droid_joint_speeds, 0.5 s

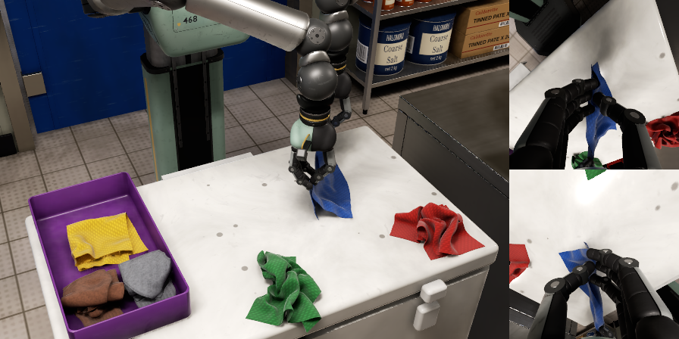R joints 114 -5 -124 73 -61 33 -60, 583 34 959, -1 0 -100, -66 -75 0, 0, tips 0 -8 145, 23 -1 144, 0 9 148, -23 -2 144. L joints 119 37 -118 127 -70 13 45, 424 173 960, 0 1 -100, 66 75 1, 1, tips 0 7 143, 23 -4 145, 0 -11 147, -23 -5 145. Torso joints 716. Base. Camera 1491 -527 1780, -72 34 -60, 43 90 0

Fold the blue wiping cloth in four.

[0.12, 0.14, 0.08, 0.08, -0.15, 0.04, 0.20, 1.00, 0.000, 0.000, 0.000, 0.000, 0.000, 0.000, 0.000, 0.000, 0.000, 0.000, 0.000, 0.000, 0.12, -0.03, 0.05, -0.20, -0.08, 0.22, -0.48, 1.00, 0.000, 0.000, 0.000, 0.000, 0.000, 0.000, 0.000, 0.000, 0.000, 0.000, 0.000, 0.000, 0.000, 0.000, 0.000, 0.000]
